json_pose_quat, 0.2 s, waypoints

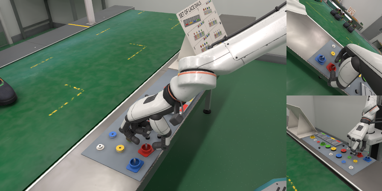R 552 445 16, 0 0 -100, 95 30 0, 22, tips 24 37 155, 24 98 156, 9 61 105, -14 57 94, -31 56 84. Camera 183 839 551, 57 -61 -55, -76 -65 -6
{"arm": {"position": [0.552, 0.445, 0.016], "rotation": [0.001, -0.593, -0.805, 0.000], "gripper": 0.022, "thumb": [0.024, 0.037, 0.155], "index": [0.024, 0.098, 0.156], "middle": [0.009, 0.061, 0.105], "ring": [-0.014, 0.057, 0.094], "little": [-0.031, 0.056, 0.084]}}

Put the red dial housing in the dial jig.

{"arm": {"position": [0.552, 0.445, 0.004], "rotation": [0.001, -0.593, -0.805, -0.001], "gripper": 0.015, "thumb": [0.024, 0.042, 0.155], "index": [0.024, 0.093, 0.156], "middle": [0.009, 0.062, 0.105], "little": [-0.030, 0.056, 0.084]}}
